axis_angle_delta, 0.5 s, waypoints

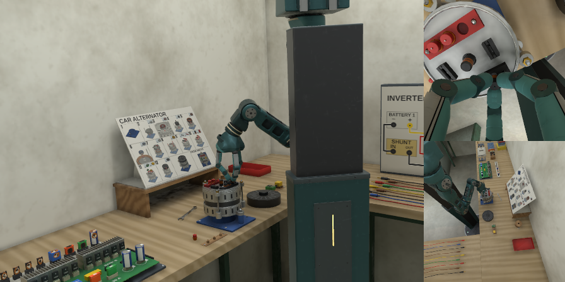R 52 281 166, -2 1 -100, -24 -97 0, 8, tips 0 -11 152, 11 6 152, -11 6 152. Base. Camera -1363 409 552, 98 -5 -18, -6 -100 -6

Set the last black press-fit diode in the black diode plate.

position: 0.0 0.0 -0.5; rotation: 0.99 -0.13 0.01 0.1; gripper: 0.0; thumb: 0.0 0.7 -0.3; index: -1.0 -0.5 -0.6; middle: 1.0 -0.6 -0.6
base: 0.0 0.0 0.0
